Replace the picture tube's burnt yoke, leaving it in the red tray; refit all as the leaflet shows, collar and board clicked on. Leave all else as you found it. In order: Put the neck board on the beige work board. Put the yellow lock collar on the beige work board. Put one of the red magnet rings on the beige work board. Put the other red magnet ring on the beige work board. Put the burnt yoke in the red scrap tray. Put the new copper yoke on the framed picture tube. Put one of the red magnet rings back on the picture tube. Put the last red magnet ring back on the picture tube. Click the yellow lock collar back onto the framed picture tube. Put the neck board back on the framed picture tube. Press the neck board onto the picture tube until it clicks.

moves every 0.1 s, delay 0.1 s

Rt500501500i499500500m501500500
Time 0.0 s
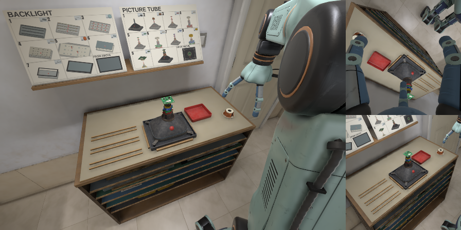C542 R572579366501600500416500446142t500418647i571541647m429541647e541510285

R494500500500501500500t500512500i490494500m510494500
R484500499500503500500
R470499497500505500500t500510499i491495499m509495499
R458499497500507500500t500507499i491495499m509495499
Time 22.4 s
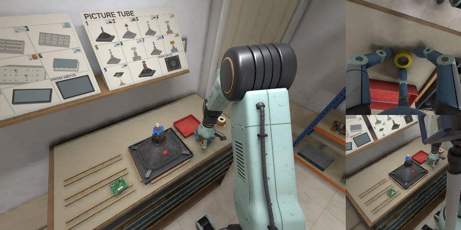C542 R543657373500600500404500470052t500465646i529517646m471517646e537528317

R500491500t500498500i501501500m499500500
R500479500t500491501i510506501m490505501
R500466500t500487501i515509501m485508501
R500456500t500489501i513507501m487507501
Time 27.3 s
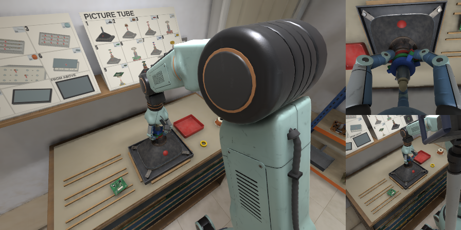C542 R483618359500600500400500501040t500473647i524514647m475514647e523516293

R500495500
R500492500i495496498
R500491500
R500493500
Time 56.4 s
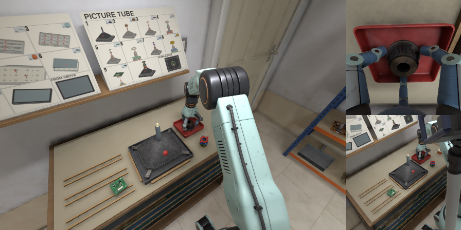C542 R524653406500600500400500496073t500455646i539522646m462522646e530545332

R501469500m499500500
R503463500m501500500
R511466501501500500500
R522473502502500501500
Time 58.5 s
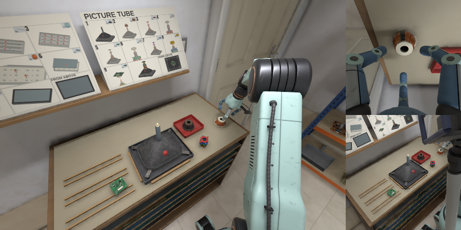C542 R579637411488597520401489495075t500454646i539523646m461523646e558538327

R496530504
R496528504
R497522504
R498512503500500500500
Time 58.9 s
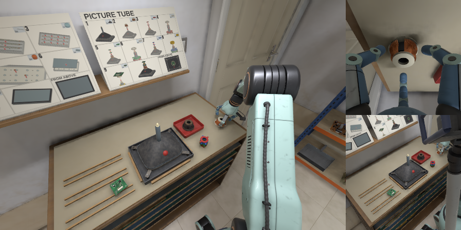C542 R578650413488597519401489495079t500452646i541524646m459524646e558544331

hold
hold
hold
Rt500505500i496498500m504497500
hold
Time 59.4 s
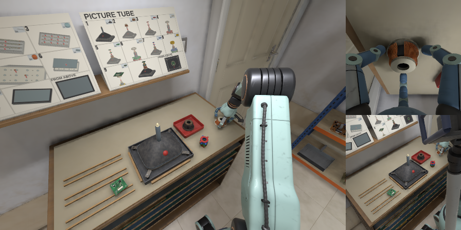C542 R577653413488597519401489495079t500452646i541524646m459524646e558545333

Rt500505500i496497500m504498500
Rt500505500i496498500m504498500
Rt500505500i496498500m504498500
Rt500505500i496498500m504498500
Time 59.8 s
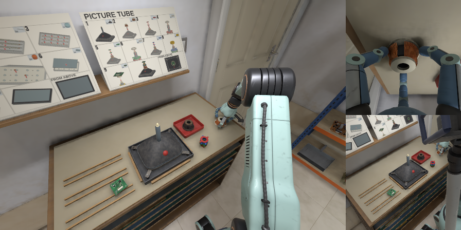C542 R577653413488597519401489495067t500459646i537521646m464521647e558545333

Rt500505500i496498500m504498500
Rt500505500i496498500m504498500
Rt500505500i496498500m504497500
Rt500504500i496498500m504497500
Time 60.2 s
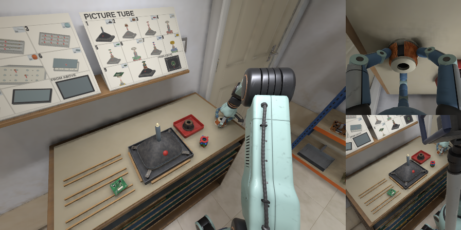C542 R577653413488597519401489495056t500466646i532519646m468518647e558545333

Rt500505500i496498500m504497500
Rt500499500i496498500m501500500
Ri500499500
Rt500507498i493495498m509495497
Rt500514496i485491495m517490494
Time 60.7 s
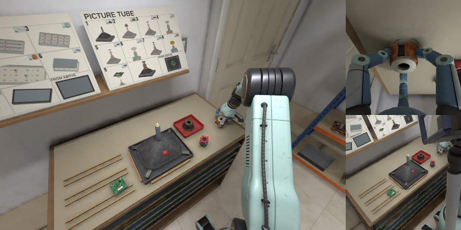C542 R577653413488597519401489495052t500467647i529517647m470517647e558545333

Rt500518494i479488491m522487491
hold
hold
R501489500
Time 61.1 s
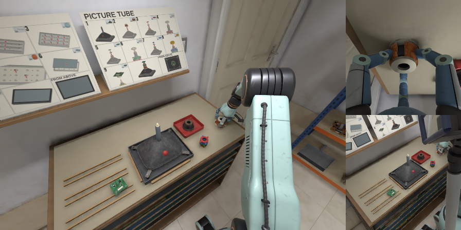C542 R577653413488597519401489495047t500469646i528516646m472516646e558545333

R501477500
R500462500
R500451499
R500444500
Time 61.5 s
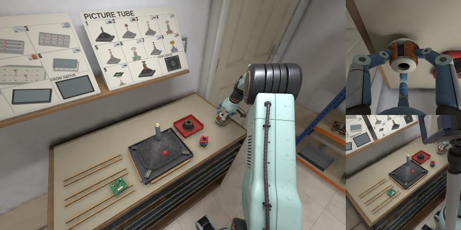C542 R577641413488597519401489495047t500469646i528516646m472516646e557541330

R500444500
R498445499
R495444497
R490445494
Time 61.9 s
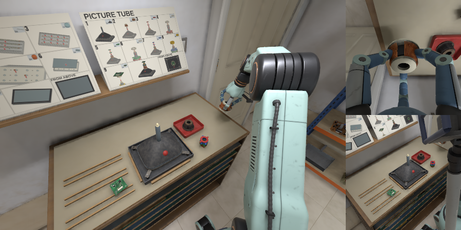C542 R576616413488597519401489495047t500469646i528516646m472516646e555533323

R484449490
R475454486
R467460481
R461470477
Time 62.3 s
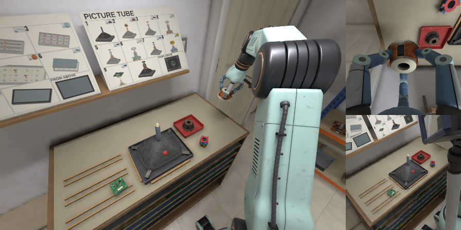C542 R568595408489597520401489495047t500469646i528516646m472516646e551525314

R458478475
R455486473
R454493472
R453496471
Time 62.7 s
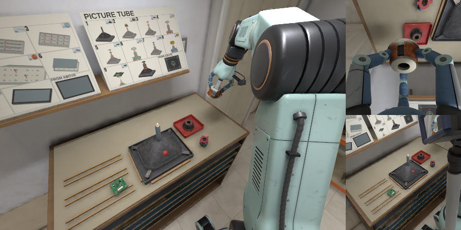C542 R549587397489597520401489495047t500469646i528516646m472516646e542517301

R453498472i480490491
R452499471
R452499471499500501500
R452499471
